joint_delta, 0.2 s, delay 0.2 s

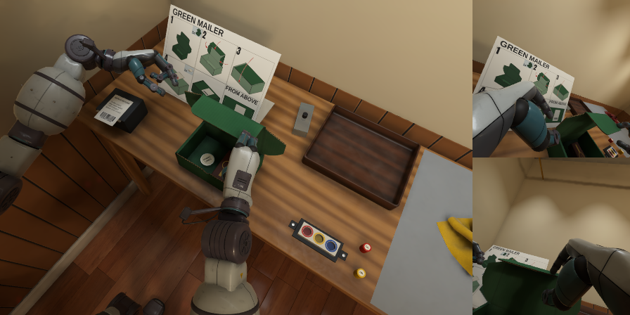R joints 7 19 -23 128 -13 -27 43, 591 -24 215, 70 43 -58, 64 -1 77, 23, tips 22 28 153, 22 89 154, 9 54 93. L joints 25 29 7 91 90 -73 11, 663 290 186, -12 -90 -42, -99 13 0, 16, tips 22 -32 153, 23 -83 155, 9 -55 92. Torso joints 543. Camera 264 -209 832, 42 25 -87, 55 -83 3

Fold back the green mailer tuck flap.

R585617512519707321548499t500503499i500500500m500500500 L499500500499500500499501t500500500i500500500m500500500
